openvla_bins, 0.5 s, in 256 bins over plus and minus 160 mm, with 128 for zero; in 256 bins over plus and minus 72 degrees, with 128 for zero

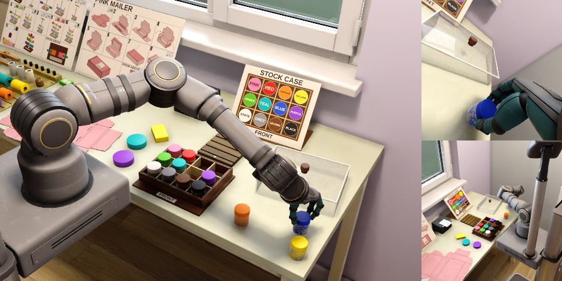R 221 183 1173, -2 81 58, 86 -29 43, 34, tips 13 15 105, 18 61 106, 3 61 106. Base. Camera 894, 2 -81 -58

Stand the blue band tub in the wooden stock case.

56 68 151 128 133 131 57 128 134 127 127 124 127 128 126 128 128 128 128
